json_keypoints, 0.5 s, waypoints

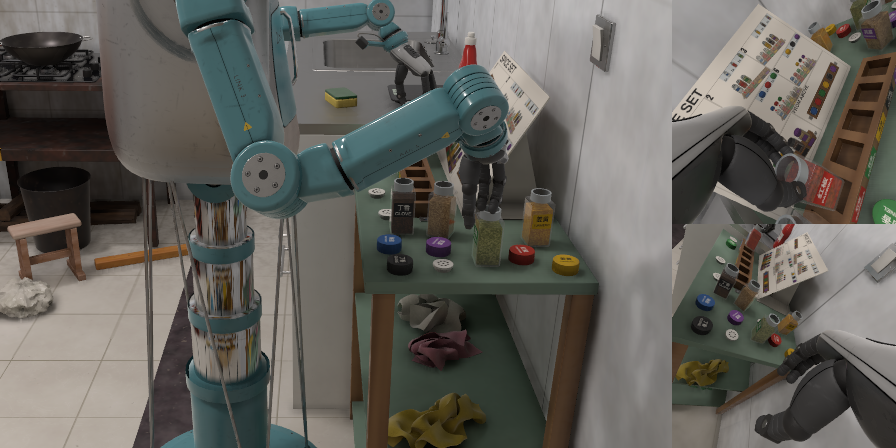R 422 -309 213, 0 0 -100, 50 86 0, 54, tips 15 12 124, 21 81 126, 4 81 125. L 409 452 160, 0 0 -100, -86 52 0, 30, tips 14 -24 124, 21 -69 125, 4 -69 125. Base. Camera 188 -1385 680, 2 91 -41, 100 -2 1
{"right": {"points": [422.6, -308.6, 332.7, 403.6, -340.8, 212.8, 440.9, -276.8, 212.6], "thumb": [15.2, 12.1, 124.3], "index": [21.2, 81.0, 125.6], "middle": [4.0, 81.4, 125.3]}, "left": {"points": [408.2, 451.9, 279.6, 387.0, 465.1, 159.5, 430.3, 439.1, 159.7], "thumb": [14.2, -23.7, 124.2], "index": [20.6, -69.3, 125.3], "middle": [3.7, -69.0, 125.0]}, "base": [0.0, 0.0, 0.000]}

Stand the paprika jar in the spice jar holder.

{"right": {"points": [422.1, -308.6, 332.7, 403.2, -340.6, 212.8, 440.3, -276.8, 212.6], "thumb": [15.2, 12.7, 124.5], "index": [21.1, 81.2, 125.6], "middle": [4.1, 80.9, 125.4]}, "left": {"points": [406.2, 449.8, 268.3, 391.3, 459.2, 148.3, 422.2, 440.6, 148.4], "thumb": [16.2, -42.5, 119.3], "index": [20.4, -57.1, 122.3], "middle": [4.1, -63.9, 123.2]}, "base": [0.1, 0.1, 0.000]}
